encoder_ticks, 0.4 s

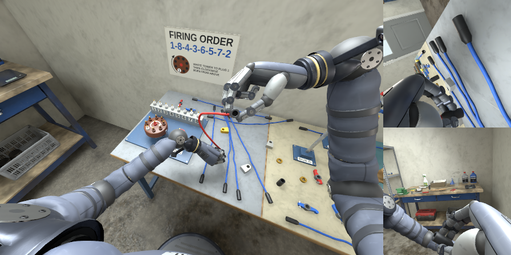R joints 56 20 -22 110 113 -87 23, 358 -12 448, -64 46 -62, 33 89 32, 11, tips 14 34 124, 23 59 125, 6 60 125, -10 44 56, -22 42 51. L joints 22 22 -38 100 71 -59 -131, 508 -16 72, 71 -53 -47, 68 69 25, 9, tips 16 -33 125, 24 -55 126, 7 -58 126, -10 -42 56, -22 -42 51. Torso joints 708. Base. Camera 127 19 638, 65 16 -74, 24 -97 0
2691,2275,1795,3300,3337,1062,2305,11,14,34,124,23,59,125,6,60,125,-10,44,56,-22,42,51,2303,2301,1619,3182,2857,1376,555,9,16,-33,125,24,-55,126,7,-58,126,-10,-42,56,-22,-42,51,708,0,0,2048

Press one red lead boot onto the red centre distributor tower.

2721,2257,1776,3300,3329,1000,2174,0,17,56,116,21,48,121,5,50,120,-10,43,56,-22,42,51,2372,2302,1609,3178,2816,1292,691,0,17,-52,118,22,-46,123,6,-47,121,-10,-44,55,-21,-41,51,708,0,0,2048
